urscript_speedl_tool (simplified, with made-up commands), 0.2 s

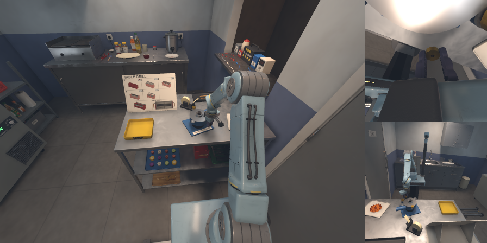R 173 618 600, 0 100 0, 72 0 70, 24. Base. Head -6 44. Camera 1581, 0 70 72, 100 0 0

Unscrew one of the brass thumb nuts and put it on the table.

speedl(in_tool([-0.060, 0.035, 0.122, 0.00, 0.00, 1.96]), a=5)
rq_move(190)
set_base([0.000, 0.000, 0.00])
set_head([0.00, 0.00])
